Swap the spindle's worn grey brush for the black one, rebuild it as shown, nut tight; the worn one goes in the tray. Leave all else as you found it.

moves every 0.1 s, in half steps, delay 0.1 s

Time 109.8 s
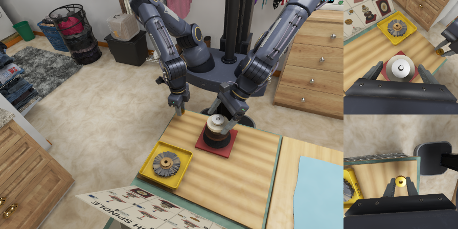C548 R488673409500600500540500592029e461577473 L523656376446582481467500594098e603563431

R514438489500464500500 L555454520
R517418485500452500500 L575454525
R523404483500444500500 L589466532
R527404479500440500500 L595480534
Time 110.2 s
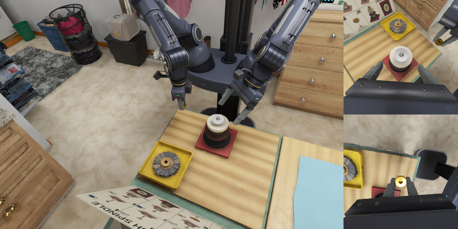C548 R491660406500600500515500599029e462576474 L534648380446582481467500594098e611561440

R531408471498434500500 L601488536
R540432464500430500500 L601492536
R550450456500420500500 L603492536
R562474445500412500500 L597492534
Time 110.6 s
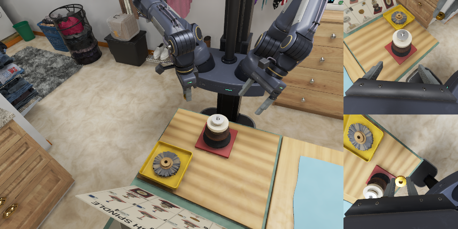C548 R498643400500600500467500594029e465576472 L555646388445582481467500594098e621559455

R569490437498410500500 L581494529
R573498431498408500500 L559496520
R573498433498410500500 L535498513
R564500443498422500500 L518498509
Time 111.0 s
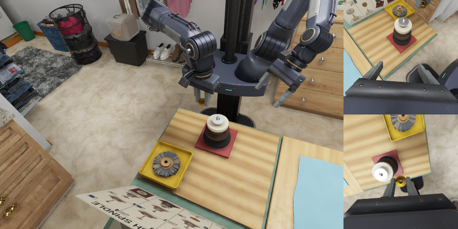C548 R515641384500600501412500548029e476586452 L571645393445582481467500594098e625560469

R552502456498436500500e548540450
R535508469498452500500
R523516481500470500500
R510520490500484500500 L498498502
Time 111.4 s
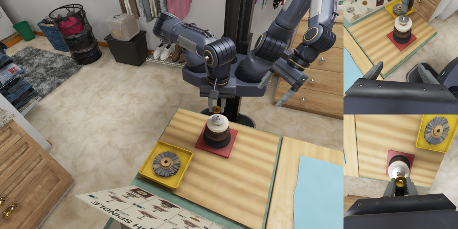C548 R523642377500600500401500516029e483592445 L572645393446582481467500594098e625560470

R502522498
R500514502
hold
hold
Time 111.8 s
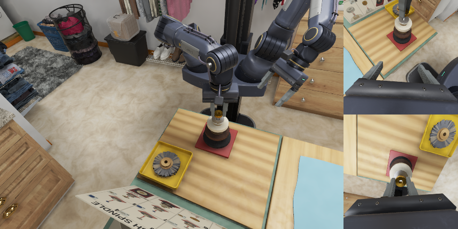C548 R524646376500600500401500512029e484594443 L571645393446582481467500594098e625560470

R498498504
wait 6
R498498504
hold
hold
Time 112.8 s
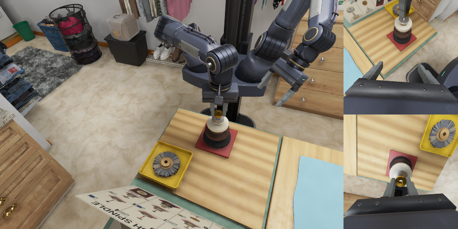C548 R524646377500600500401500512029e484594444 L571645393446582481467500594098e625560470

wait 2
R498500502
R498502502
R498506502
R500510502
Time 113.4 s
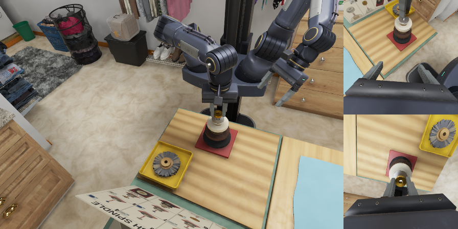C548 R523647376500600500401500512029e483594444 L571645393446582481467500594098e625560470

R500510502
R500510504
R500510504
R500510502
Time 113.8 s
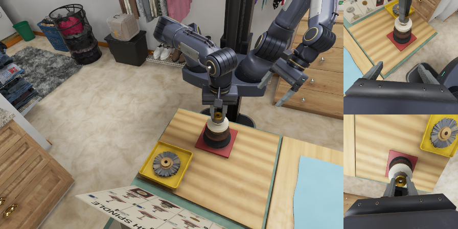C548 R523649376500600500401500512029e483595443 L571645393446582481467500594098e625560470

R500498504
hold
hold
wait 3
R498498504500548500500
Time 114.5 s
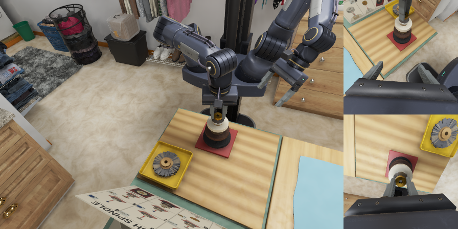C548 R523649376500600500401500512029e483594443 L571645393446582481467500594098e625560470

R498500504500598500500
R498500504500624500500
R498500504500624500500
R500500504500622500500
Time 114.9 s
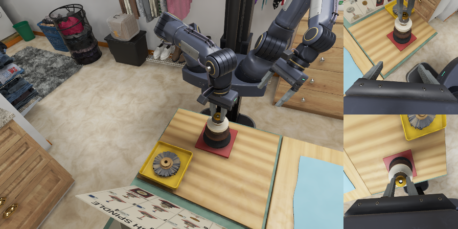C548 R523649376500600500429500570029e484592445 L571645393446582481467500594098e625560470

R500500504500624500500e510490504
R500500504500624500500
R500500504500624500500
R500500504500622500500
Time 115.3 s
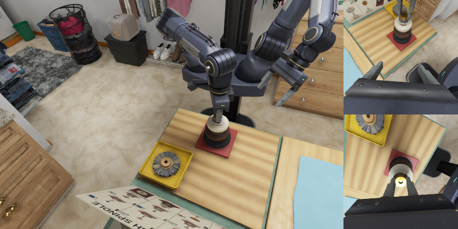C548 R523649377500600500509500600029e487589446 L571645393446582481467500594098e625560470

R500500504500622500500
R500500504500624500500
R500500502500626500500
R500500502500624500500e514492505
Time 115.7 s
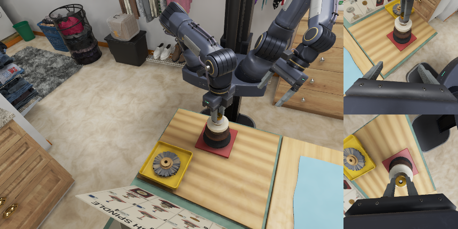C548 R523649377500600500582500557029e490586448 L571645393446582481467500594098e625560470

R500500502500622500500
R500500502500622500500
R500500502500626500500
R498500502500622500500
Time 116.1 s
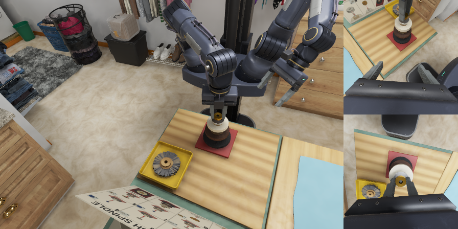C548 R524649377500600500596500473029e494583449 L571645393446582481467500594098e625560470

R498500502500624500500
R498500502500626500500
R498500502500624500500
R498500502500624500500
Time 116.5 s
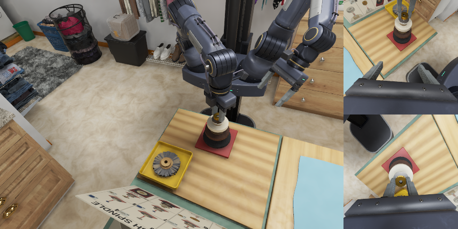C548 R524649377500600500531500405029e500581451 L572645393446582481467500594098e625560470

R498500502500624500500e518496505
R498500502500624500500
R498500504500616500515
R498500504500576500512
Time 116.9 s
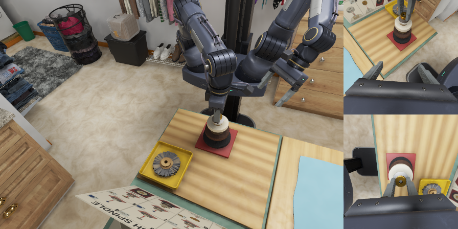C548 R524650376500600500456500410029e503580452 L571645393446582481467500594098e625560470

R498500504500530500500
hold
hold
hold
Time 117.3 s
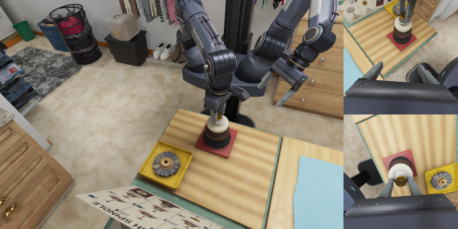C548 R523650377500600500437500423041e505579452 L571645393446582481467500594098e625560470

R500498502500492500500
R500498502500450500500
R498498502500404500500
R498498504500380500500
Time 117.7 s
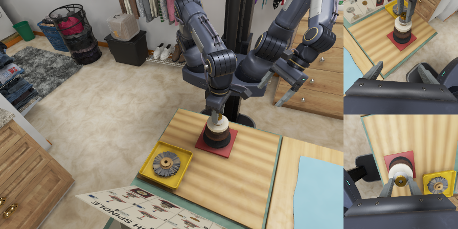C548 R523650376500600500465500406041e503580452 L571645393446582481467500594098e625560470

R500498504498374500500
R500498504498374500500
R500498502500372500500
R498498502500372500500e472514489
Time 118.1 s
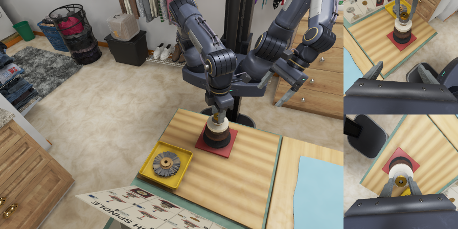C548 R523650377500600500552500414041e499581451 L571645393446582481467500594098e625560470

R498500502500372500500
R500500504500374500500
R500498504500376500500
R500498502500374500500
